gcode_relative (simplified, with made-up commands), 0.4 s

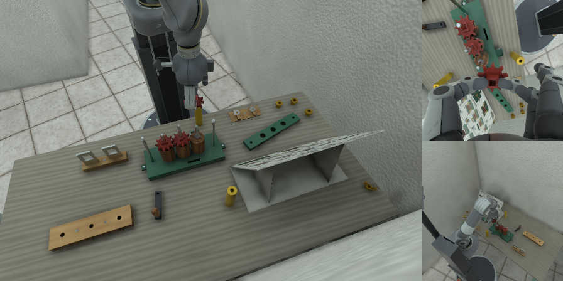R 491 -40 266, 0 0 -100, -87 50 0, 18, tips 0 -22 157, 30 95 176, 0 19 160, -30 94 176. Base. Camera 976 -217 781, -50 25 -83, 45 89 0

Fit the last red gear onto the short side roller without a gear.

G91 G1 X4.4 Y-2.2 Z0.2 A0.0 B0.0 C-6.0 S3.5
M100 (base) 0.3 0.0 0.0
